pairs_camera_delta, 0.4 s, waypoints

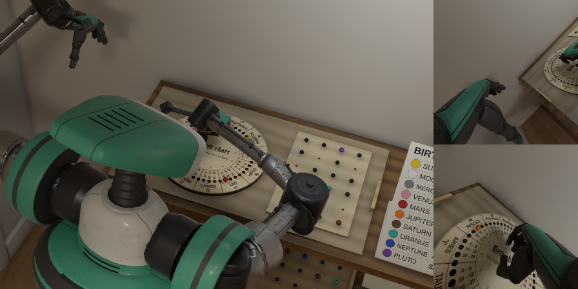R -26 -12 1909, -6 68 73, 30 -68 67, 13, tips 18 27 106, 18 67 107, 6 43 74, -10 40 66, -22 39 59. L -320 -232 1769, -6 69 72, -53 59 -61, 96, tips 15 12 123, 21 -106 124, 4 -106 125, -13 -107 122, -28 -104 102. Base. Camera 1414, 5 -69 -72

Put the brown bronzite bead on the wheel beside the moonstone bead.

R: position x=+130 y=+74 z=-60 rotation rx=-0.5 ry=-0.1 rz=+0.0 thumb thumb_x=+0 thumb_y=+0 thumb_z=+0 index index_x=+0 index_y=+0 index_z=+0 middle middle_x=+0 middle_y=+0 middle_z=+0 ring ring_x=+0 ring_y=+0 ring_z=+0 little little_x=+0 little_y=+0 little_z=+0 | L: position x=+0 y=+0 z=+0 rotation rx=+0.0 ry=+0.0 rz=+0.0 | base forward=+0 left=+0 turn_left=+0.0
